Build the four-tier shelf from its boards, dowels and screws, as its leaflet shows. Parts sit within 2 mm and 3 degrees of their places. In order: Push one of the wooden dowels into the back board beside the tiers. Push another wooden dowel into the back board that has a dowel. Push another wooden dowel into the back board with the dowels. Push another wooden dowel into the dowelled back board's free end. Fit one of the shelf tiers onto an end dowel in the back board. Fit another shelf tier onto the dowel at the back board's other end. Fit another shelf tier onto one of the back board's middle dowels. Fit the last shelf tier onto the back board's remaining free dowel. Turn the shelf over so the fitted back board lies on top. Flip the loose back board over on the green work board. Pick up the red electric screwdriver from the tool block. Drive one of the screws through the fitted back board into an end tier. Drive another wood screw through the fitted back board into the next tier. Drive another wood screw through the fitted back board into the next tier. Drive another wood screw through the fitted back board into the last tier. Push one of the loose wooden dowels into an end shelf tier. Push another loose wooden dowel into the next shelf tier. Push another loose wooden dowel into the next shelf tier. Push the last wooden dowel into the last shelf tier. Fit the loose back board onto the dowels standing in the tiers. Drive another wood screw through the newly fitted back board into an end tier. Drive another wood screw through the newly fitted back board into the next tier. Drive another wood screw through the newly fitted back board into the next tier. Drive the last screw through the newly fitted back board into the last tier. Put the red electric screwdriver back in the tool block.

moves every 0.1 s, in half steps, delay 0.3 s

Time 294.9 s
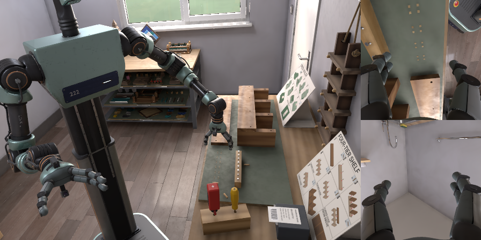C531 R425622369565499424576511565126t500427645i512571647m488571647e334657461 L529728555500600499407500537121t500570645i512432647m488432647e479628600

hold
L500494476499506502500t500492500i500507500m500507500
L500488448497512503500t500487500i500512500m500511500
L501480419496520505500i500511500m500511500
L500474405496526505500t500493500i500511500m500510500
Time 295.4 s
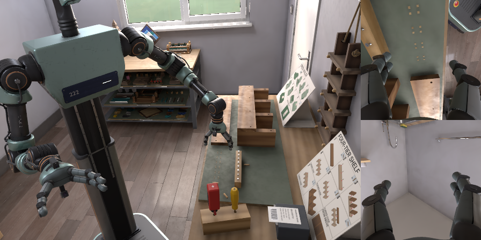C531 R425622369565499424576511565126t500427645i512571647m488571647e334657461 L529729555500600499407500537120t500569646i512432647m488432647e479628600

L498466390496530505500t500496500i500511500m500511500
L493462386496530502500t500496500i500511500m500511500
L487456383496532499500t500494500i500511500m500511500
L482452386496532499500t500492500i500504500m500510500
L479448389496532499500t500491500i500505500m500504500
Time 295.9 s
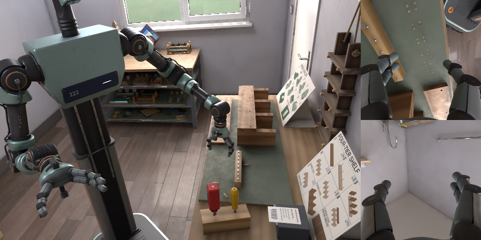C531 R425622369565499424576511565126t500427645i512571647m488571647e334657461 L529723532496600497417498555088t500555646i512450647m488449647e478640585

L478446391496534499500t500491500i500504500m500504500
L480442395500534497500t500501500i500503500
L483436398500532497500t500489499i500512499m500513498
L489430400501528496500t500499500i500501500m500501500
L496426401502528494500t500484498i500510499m500509499
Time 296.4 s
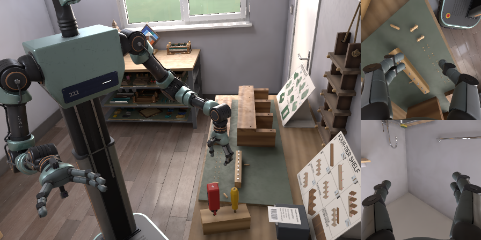C531 R425622369565499424576511565126t500427645i512571647m488571647e334657461 L525710503495600494436501577067t500544646i512460647m488460647e475650564

L499428404502526494500t500501500i500496500m500495500
L500430402502524494500
L495436395502524494500
L485448395504526495500
L470462394503530497500
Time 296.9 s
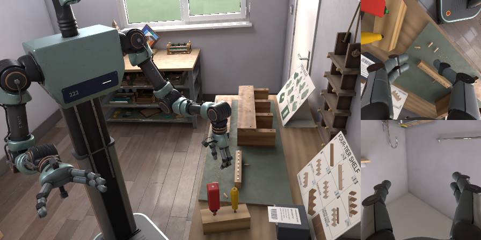C531 R425622368565499424576511565126t500427645i512571647m488571647e334657461 L523693477499600497458502591053t500536645i512465646m488466646e474651535

L457472394503532500500
L452488408502530501500
L457502431502526501500
L472520462500516500500
L489530488500506500500
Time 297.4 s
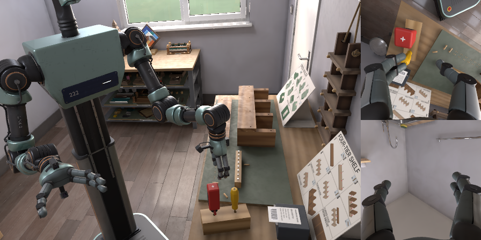C531 R425622368565499424576510565126t500427645i512571647m488571647e334657461 L517682449500600500482500598061t500540646i512462646m488462646e468643508

L500524503
hold
hold
hold
hold
